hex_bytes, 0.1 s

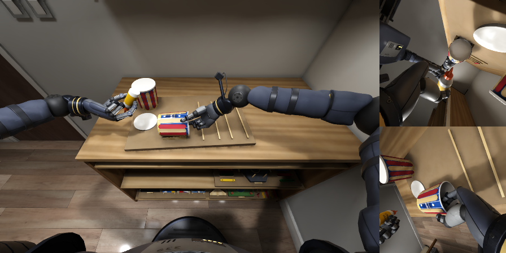R -22 406 369, -94 20 -28, 5 88 48, 19, tips 15 30 124, 24 64 126, 6 63 125, -10 41 60, -22 39 54. L -216 328 399, 77 -15 62, -63 -38 68, 29, tips 15 -23 125, 24 -66 125, 6 -68 126, -10 -43 55, -22 -42 50. Base. Head 1 50. Camera 521, 0 77 64, 100 0 0

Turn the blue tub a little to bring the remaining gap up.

7FC8027F5800800800C928008008008008008008008008008008008007FF80780D800800800800800800D95800800800800800800800800800800800800800800800800800800800800
